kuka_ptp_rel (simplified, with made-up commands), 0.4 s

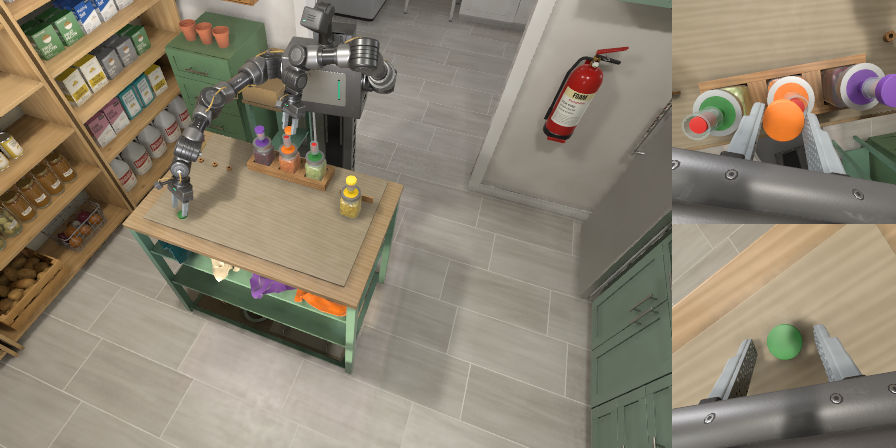R joints 98 22 -127 35 -60 15 -38, 760 -447 53, 32 -19 -93, -50 -87 0, 60. L joints 135 -2 -96 107 -66 25 -5, 417 -62 266, 23 -13 -97, -50 -86 0, 40. Torso joints 685. Base. Camera 1609 432 1341, -58 -15 -80, -24 97 -1

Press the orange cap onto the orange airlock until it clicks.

L: PTP_REL {A1 -0.74, A2 -1.55, A3 -0.12, A4 -0.55, A5 0.26, A6 -0.96, A7 0.82}
L: GRIP(35.7)
